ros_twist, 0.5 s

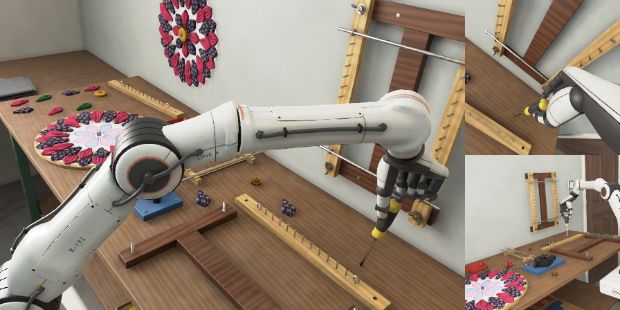R 746 -280 985, 0 1 -100, 100 7 0, 14, tips 22 40 177, 21 91 178, 9 62 98, -14 58 87, -31 56 79. Base. Camera -7 -596 1524, 58 64 -50, 76 -64 5

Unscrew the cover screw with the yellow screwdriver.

twist: {linear: {x: -0.001, y: 0.049, z: 0.002}, angular: {x: 0.00, y: 0.00, z: 0.00}}
gripper: {position: 0.010}
thumb: {thumb_x: 0.000, thumb_y: 0.000, thumb_z: 0.000}
index: {index_x: 0.000, index_y: 0.000, index_z: 0.000}
middle: {middle_x: 0.000, middle_y: 0.000, middle_z: 0.000}
ring: {ring_x: 0.000, ring_y: 0.000, ring_z: 0.000}
little: {little_x: 0.000, little_y: 0.000, little_z: 0.000}
cmd_vel: {linear: {x: 0.000, y: 0.000}, angular: {z: 0.000}}
